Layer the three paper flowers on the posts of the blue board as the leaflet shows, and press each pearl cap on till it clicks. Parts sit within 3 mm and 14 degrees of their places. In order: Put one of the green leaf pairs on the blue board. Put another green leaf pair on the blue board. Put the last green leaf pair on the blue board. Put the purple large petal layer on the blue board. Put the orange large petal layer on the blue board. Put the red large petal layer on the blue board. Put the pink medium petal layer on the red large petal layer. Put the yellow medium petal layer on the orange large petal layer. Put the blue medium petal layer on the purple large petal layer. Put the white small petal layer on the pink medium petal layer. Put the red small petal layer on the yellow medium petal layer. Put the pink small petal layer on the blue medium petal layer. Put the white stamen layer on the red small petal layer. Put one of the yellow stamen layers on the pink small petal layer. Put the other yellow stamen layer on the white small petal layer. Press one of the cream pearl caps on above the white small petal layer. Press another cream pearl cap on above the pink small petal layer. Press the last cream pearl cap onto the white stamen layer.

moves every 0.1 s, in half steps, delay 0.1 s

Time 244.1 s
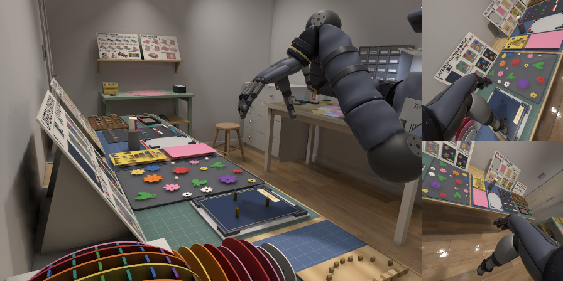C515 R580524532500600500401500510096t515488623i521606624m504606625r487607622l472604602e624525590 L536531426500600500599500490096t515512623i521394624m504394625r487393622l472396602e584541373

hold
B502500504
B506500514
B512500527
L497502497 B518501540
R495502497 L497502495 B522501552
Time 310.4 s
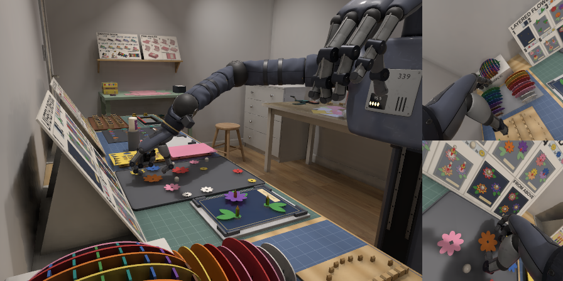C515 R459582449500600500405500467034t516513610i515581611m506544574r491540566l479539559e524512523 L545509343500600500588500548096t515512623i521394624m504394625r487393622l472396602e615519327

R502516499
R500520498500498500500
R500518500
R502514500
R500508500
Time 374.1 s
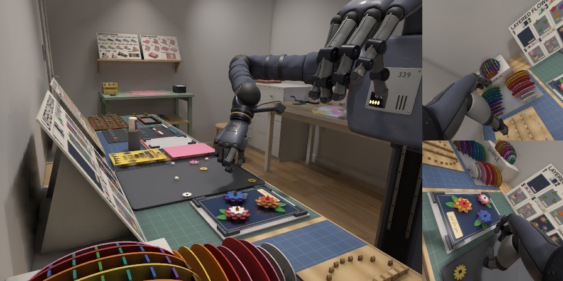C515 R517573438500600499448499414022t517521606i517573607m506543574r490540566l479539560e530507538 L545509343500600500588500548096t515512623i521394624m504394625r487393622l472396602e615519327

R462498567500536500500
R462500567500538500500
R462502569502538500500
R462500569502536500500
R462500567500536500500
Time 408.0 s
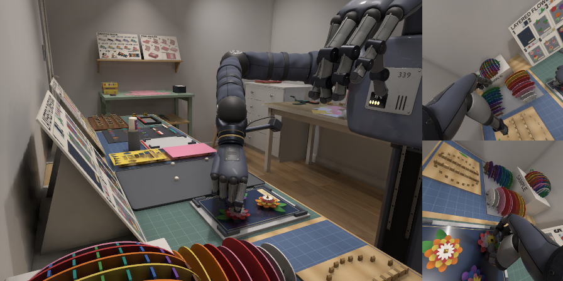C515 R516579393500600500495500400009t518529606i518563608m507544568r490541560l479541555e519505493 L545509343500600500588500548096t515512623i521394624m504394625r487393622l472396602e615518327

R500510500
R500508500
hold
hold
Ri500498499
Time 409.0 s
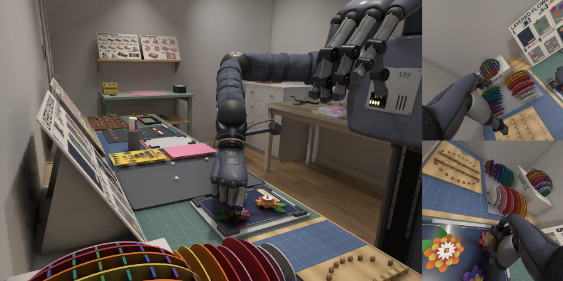C515 R516581393500600500495500400013t518527606i518566608m507544568r490541560l479541555e519506492 L545509343500600500588500548096t515512623i521394624m504394625r487393622l472396602e615518327

Rm500499503r500500502l500499502
Rt499499500m500499504l500498503
R500496500i500501500m500500504r500500502
R500486502500502500500m500500503r500500502l500500502
R496476507500504500500l501500502
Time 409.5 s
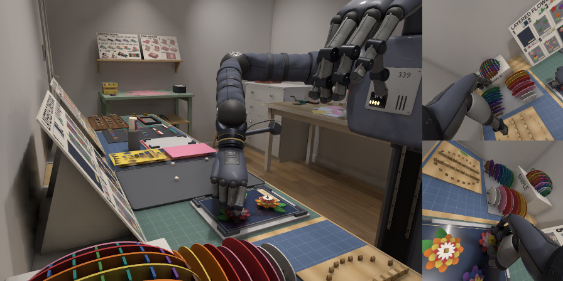C515 R516579393500600500494500400017t517524606i517569608m507544573r490541563l478539558e519505493 L545509343500600500588500548096t515512623i521394624m504394625r487393622l472396602e615518327

R486472523500508500500r500500502
R473472542500512500500t501505500i501496500r500499502e502474542
R459480562500516500500t500503499i500498499r500499501
R450488576500518500500t501500500i500499500
R445496585500520500500t500499500i500499500r500500501
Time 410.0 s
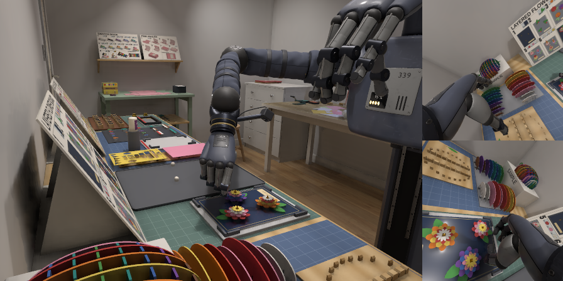C515 R508574404500600500484500401013t517527606i517567607m507543574r490540565l479539559e520501502 L545509343500600500588500548096t515512623i521394624m504394625r487393622l472396602e615519327

R445498587500520500500t500501500i500497500m500500499r500500499l500501499e513494569
R445500587500520500500t500503500i500498500m500500501r500500501l500501500
R445500585500520500500i500498500m499500500r499500500
R445502587502520500500t500500501i500500501l500500501
R445502587502522500500t500500499i500499500e521502555
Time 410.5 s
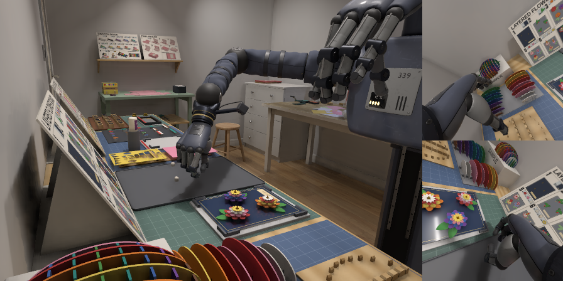C515 R493573428500600500465500406010t517528606i518565607m506543574r490540566l479540559e523501522 L545509343500600500588500548096t515512623i521394624m504394625r487393622l472396602e615519327

R445506585500522498500t500501500i500501500m500500501e522502551
R449512580500520500500t500501500i500500499e519504540
R459526564500516500500i500501500
R470534546500514500500i500499500
R483532525502510500500i500500501
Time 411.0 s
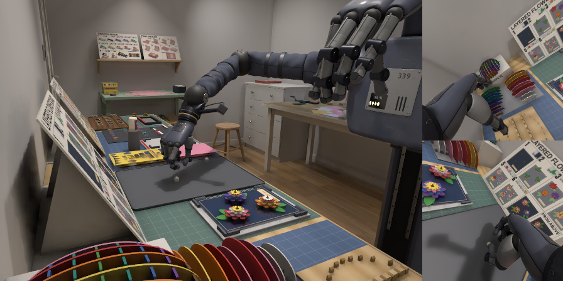C515 R479578449501600499448500414010t517529607i518565607m506543574r490540566l479539560e529502534 L545509343500600500588500548096t515512623i521394624m504394625r487393622l472396602e615519327

R494524509
R500512500500502500500
hold
hold
R500500500
hold
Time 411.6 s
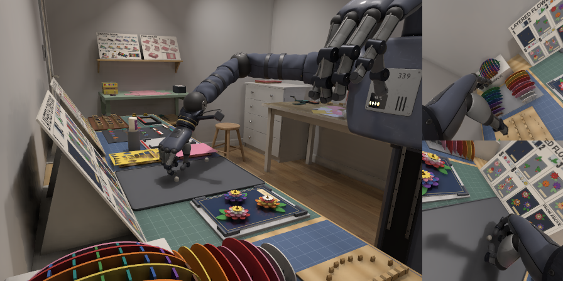C515 R478582451500600500445500416010t517529607i518566608m506543574r490540566l479539560e529505535 L545509343500600500588500548096t515512623i521394624m504394625r487393622l472396602e615519327

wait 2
R496504493
R493506486
R493510488
R494512492
R497514495
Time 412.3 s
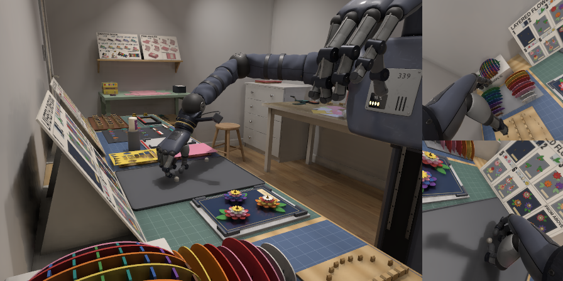C515 R476584448501600500445500416010t517529607i518566608m506543574r490540566l479539560e527506532 L545509343500600500588500548096t515512623i521394624m504394625r487393622l472396602e615519327

R500514500
R501512502
R500508500
R500504500
hold
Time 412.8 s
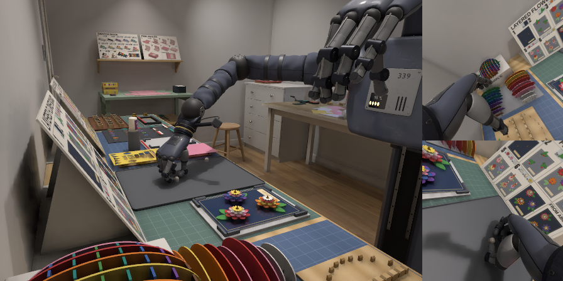C515 R476587448500600500445500416010t517529607i518566608m506543574r490540566l479539560e527507531 L545509343500600500588500548096t515512623i521394624m504394625r487393622l472396602e615519327

Rt500504500i500495500
Rt500505500i500494500
hold
Ri501494499
Ri501494499
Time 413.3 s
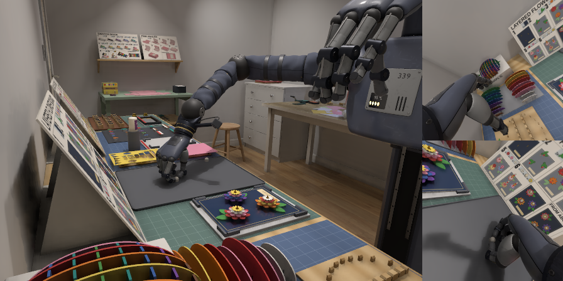C515 R476587448500600500445500416003t517533607i518560609m506543574r490540566l479539560e527507531 L545509343500600500588500548096t515512623i521394624m504394625r487393622l472396602e615519327

Rt500499500i500499499
Rt500500498i500499498m500500499l500500499
Ri500498498m500500497r500500497l500500497
R500498500t501503498i501497499
R500492500m500500497r501500497
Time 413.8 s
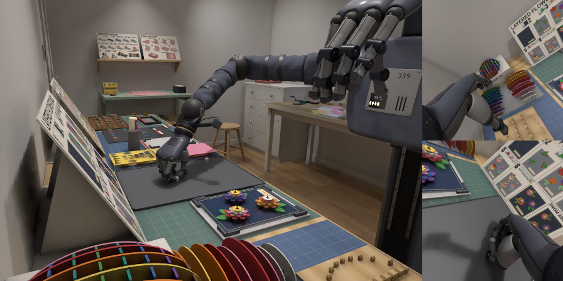C515 R476587448500600500445500416002t517533605i519558607m506543572r490540563l478540557e527507531 L545509343500600500588500548096t515512623i521394624m504394625r487393622l472396602e615519327

R500482498m500500497r500500497l501501498
R503466497i500497499m500500497l501501498
R507452489m500500497r500501498l501501498
R523450469r500501498l500500498e499472496
R539456446m500501498e492470482
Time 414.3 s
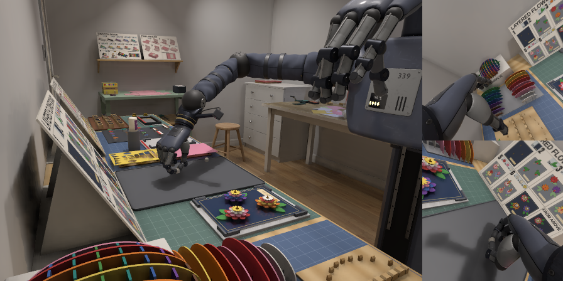C515 R478577445500600500445500416001t518534606i518558608m506543568r490541560l479541554e527503532 L545509343500600500588500548096t515512623i521394624m504394625r487393622l472396602e615518327

R552472427e485478463
R559488416e481484452
R562496413t499500500r500501500
R562498411m500500501l501500501
R564500411r500501501
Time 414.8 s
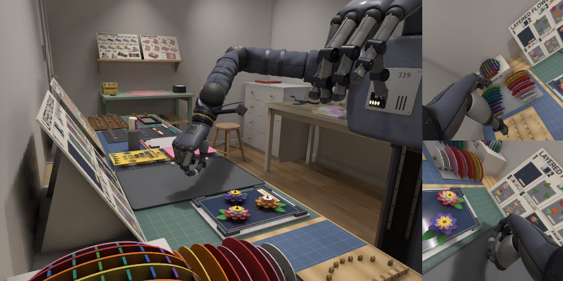C515 R493573425500600500445500416002t518534606i518558608m506544566r490541559l478540554e524499522 L545509343500600500588500548096t515512623i521394624m504394625r487393622l472396602e615518327

R564502413t500501499r500500501e484502428
R564500413e487500422
R561502415e490504417
R554504425e495506422
R543506439
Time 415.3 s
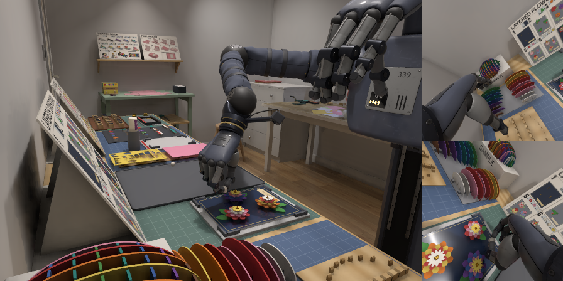C515 R510574401500600500445500416002t518534606i518558608m506544567r490541560l479540555e520500501 L545509343500600500588500548096t515512623i521394624m504394625r487393622l472396602e615518327

R529510460
R516512477
R506508491
R502504499
hold
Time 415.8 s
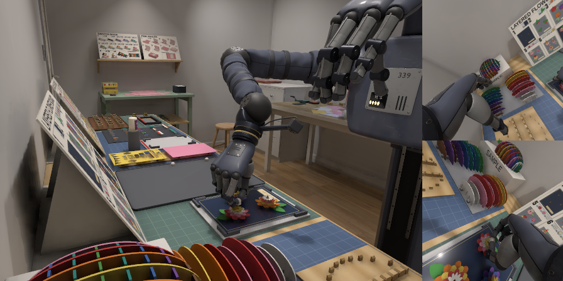C515 R516576393500600500445500416002t518534606i518558608m506544567r490541560l479540555e520502490 L545509343500600500588500548096t515512623i521394624m504394625r487393622l472396602e615518327

hold
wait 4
R498502501
R498506501
R500510502
R500510500
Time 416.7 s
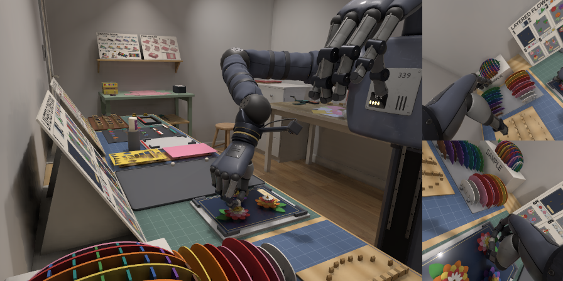C515 R516577393500600500445500416002t518534606i518558608m506544567r490541560l479540555e520503490 L545509343500600500588500548096t515512623i521394624m504394625r487393622l472396602e615519327

R500510500
hold
hold
hold
hold
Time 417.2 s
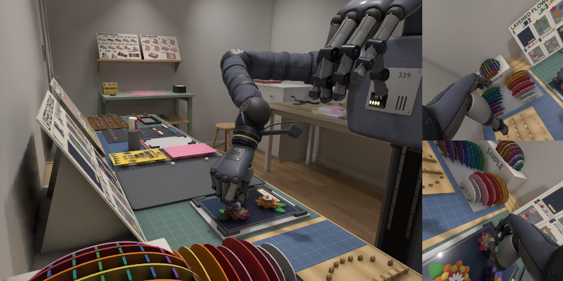C515 R516579393500600500445500416002t518534606i518558608m506544567r490541560l479540555e520504490 L545509343500600500588500548096t515512623i521394624m504394625r487393622l472396602e615518327

hold
R500504500t500503499i501495498
R500508500t500505498i501494497m500500499r500501498l500500499
R500512500t500506498i501493497m500500497l500501498
R500514500t500507497i501492496r500501497
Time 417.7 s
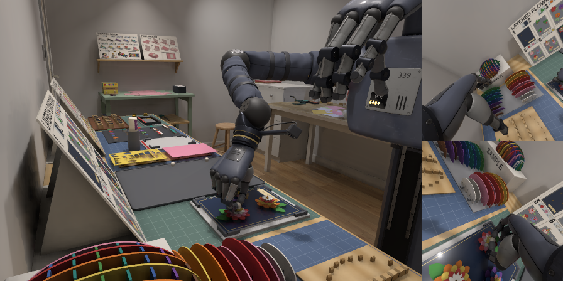C515 R516579393500600500445500416002t518534606i518558608m506544567r490542559l479540554e520504490 L546509343500600500588500548096t515512623i521394624m504394625r487393622l472396602e615518327

Ri502491495m500500497l500501498
R500512500t501508497m500501498r499501498
hold
R500512500502500500500l500500499
R498502500500500500500r500500499
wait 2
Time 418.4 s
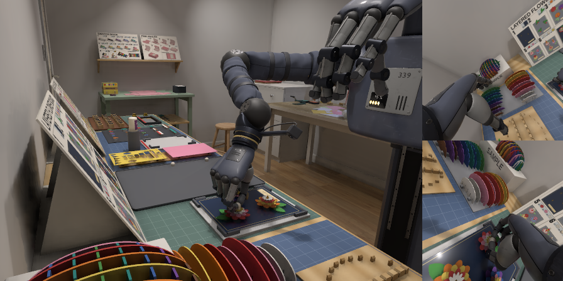C515 R516579394500600499445500416002t518534606i519558608m506545563r490543556l478542551e520504490 L546509343500600500588500548096t515512623i521394624m504394625r487393622l472396602e615519327

hold
hold
R500500500
hold
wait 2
Rt500506498i501494497
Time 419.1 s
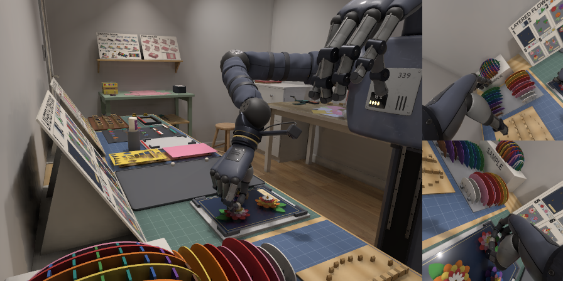C515 R516579393500600499445500416002t518534606i519557608m506545563r490543556l478542551e519504491 L545509343500600500588500548096t515512623i521394624m504394625r487393622l472396602e615518327

Rt500501499i500498499
Rt500499500i500501500
Rt500497500i500503500
Rt500495501i500504500
Rt500495501i499506500m500500501r500500501l500500501
Rt500498500i499505500m500499505r500498504l500499504
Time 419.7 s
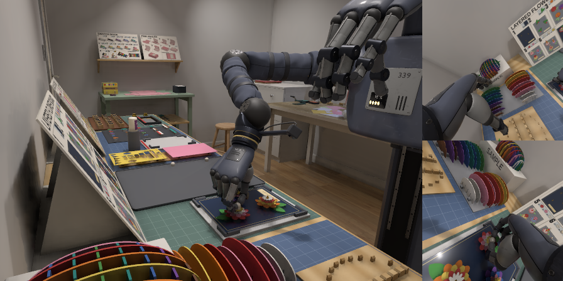C515 R516579394500600499445500416006t518531606i519560608m506545563r490543556l478542551e520504491 L545509343500600500588500548096t515512623i521394624m504394625r487393622l472396602e615518327

Rm500500506r500499503l500499503
R500498500t499500500m500500506r500498506l501498505
R500494500m500500506l501500503
R499486504502502500500m500499505r500500504l500501503
R493476519r500500502l500500502
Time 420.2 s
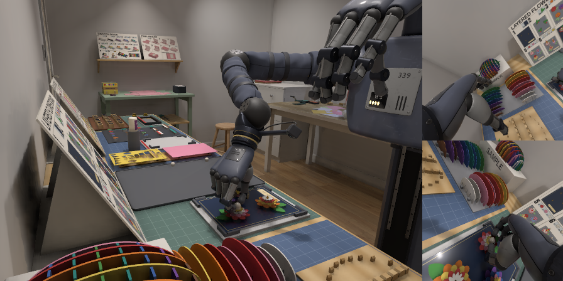C515 R516578393500600499445499416011t517529607i518565608m506545571r490540562l478540556e519504491 L545509343500600500588500548096t515512623i521394624m504394625r487393622l472396602e615518327

R482474539500504500500r500500502
R470480560500508500500m500500501r500500502
R463490579500508500500r500500502l501500501e504490571
R459498587500508500500l501500501e509492579
R457500588500510500500e513496578
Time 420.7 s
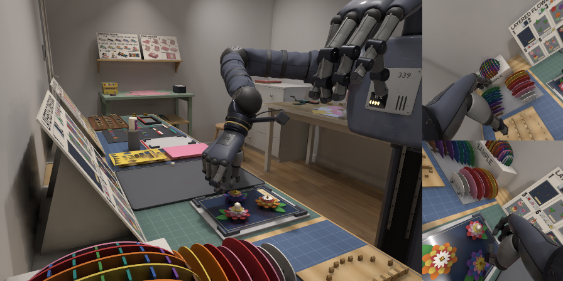C515 R509573406500600500441500419011t517528607i518565608m506544574r490540566l478540558e520501503 L545509343500600500588500548096t515512623i521394624m504394625r487393622l472396602e615518327

R456500590500510498500l500499501e518500581
R456498590500510498500e522496576
R456500590500510500500
R456500590500510500500
R458500590502508500500
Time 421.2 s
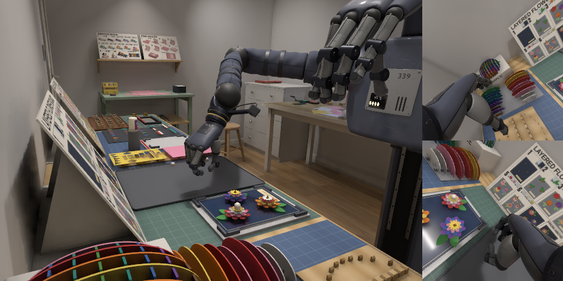C515 R497573431500600500433500425011t517528607i518565608m506544574r490540566l479539560e525500526 L545509343500600500588500548096t515512623i521394624m504394625r487393622l472396602e615519327

R456500590502508500500
R456500590500510500500e532500554
R457500588500510500500
R457500588500510500500
R456500590500510500500
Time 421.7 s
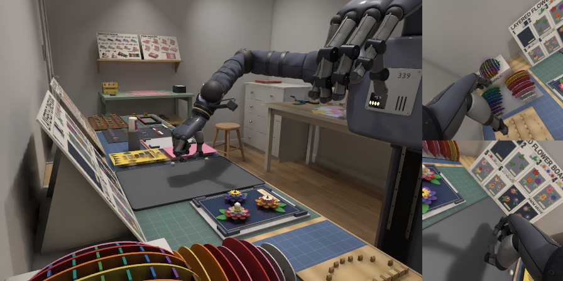C515 R484573456500600500427500432011t517528607i518565608m506544574r490540566l478539560e534501543 L545509343500600500588500548096t515512623i521394624m504394625r487393622l472396602e615519327

R456504590500510500500
R460514583502510500500
R468528566502508500500
R478536546500506500500e507502506
R488532524500504500500
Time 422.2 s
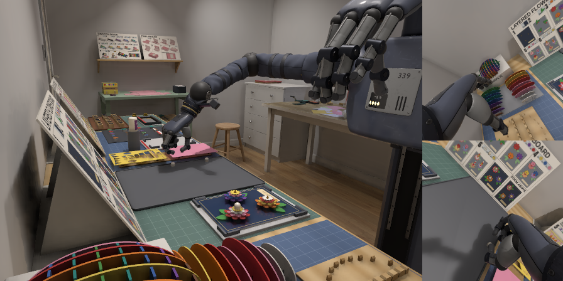C515 R473578480500600500421500439011t517528607i518565608m506544574r490540566l478539560e541504552 L545509343500600500588500548096t515512623i521394624m504394625r487393622l472396602e615519327

R496520507
R500512502
R500504500500502500500
hold
hold
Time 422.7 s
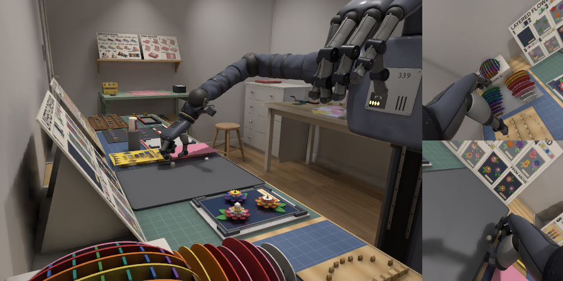C515 R471582482500600500420500440011t517528607i518565608m506544574r490540566l478539560e541505552 L545509343500600500588500548096t515512623i521394624m504394625r487393622l472396602e615519327

hold
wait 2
R495502495
R488506491
R488510491
R493514494
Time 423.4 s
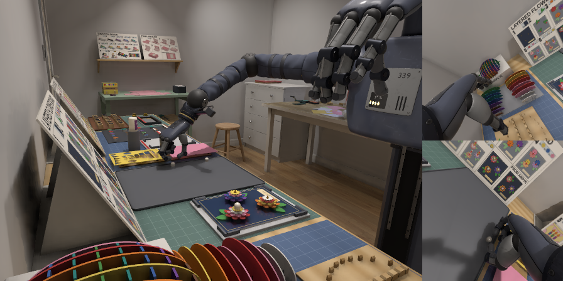C515 R470582481500600500420500440011t517528607i518565608m506544574r490540566l478539560e539505550 L545509343500600500588500548096t515512623i521394624m504394625r487393622l472396602e615519327

R499516498
R500516500
R500512502
R500508500
hold
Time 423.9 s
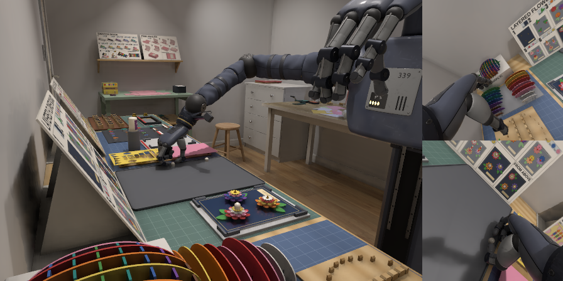C515 R469586480500600500420500440011t517528607i518565608m506544574r490540566l478539560e538506549 L545509343500600500588500548096t515512623i521394624m504394625r487393622l472396602e615519327

R500500500
hold
Rt500505500i500495500
hold
Ri500495500
Rt500502500i500494500
